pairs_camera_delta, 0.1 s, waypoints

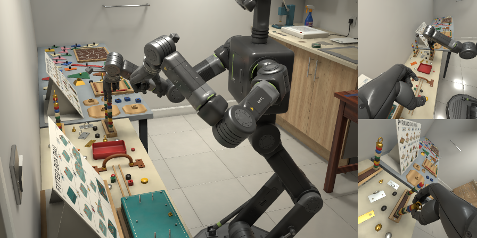R -318 -92 1783, -1 91 41, -32 -39 86, 14, tips 15 31 124, 24 59 125, 6 61 125, -10 43 56, -22 42 51. L -92 -90 1312, 22 71 66, 84 20 -50, 29, tips 15 -16 124, 15 -78 125, 6 -44 74, -10 -41 66, -22 -39 59. Base. Camera 826, 1 -91 -41

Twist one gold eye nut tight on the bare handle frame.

R: position x=-1 y=+0 z=+0 rotation rx=-0.1 ry=-0.7 rz=-0.6 grip=-13 thumb thumb_x=+1 thumb_y=+5 thumb_z=+0 index index_x=+0 index_y=-2 index_z=+0 middle middle_x=+0 middle_y=-2 middle_z=+0 ring ring_x=+0 ring_y=-1 ring_z=+0 little little_x=+1 little_y=-1 little_z=+1 | L: position x=+0 y=+0 z=+0 rotation rx=-0.2 ry=+0.8 rz=+0.0 grip=+1 thumb thumb_x=+0 thumb_y=+0 thumb_z=+0 index index_x=+0 index_y=+0 index_z=+0 middle middle_x=+0 middle_y=+0 middle_z=+0 ring ring_x=+0 ring_y=+0 ring_z=+0 little little_x=+0 little_y=+0 little_z=+0 | base forward=+0 left=+0 turn_left=+0.0
